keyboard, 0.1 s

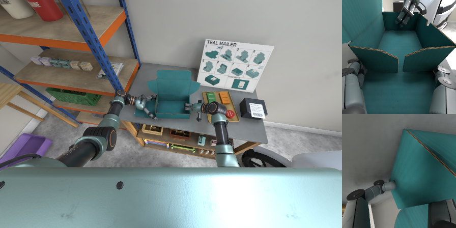R 114 665 445, -50 68 53, -86 -42 -27, 10, tips 0 -14 125, 12 13 129, -12 12 130. L -91 671 440, 89 45 -1, -4 5 -100, 126, tips 0 82 141, 12 -78 143, -12 -76 145. Base. Head 0 60. Camera 688, 0 86 50, 100 0 0

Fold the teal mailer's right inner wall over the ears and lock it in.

R> r4 x1 thumb 0 -3 0 index 0 3 1 middle 0 3 1 L> w1 thumb 0 6 -3 index 0 -5 -2 middle 0 -6 -2
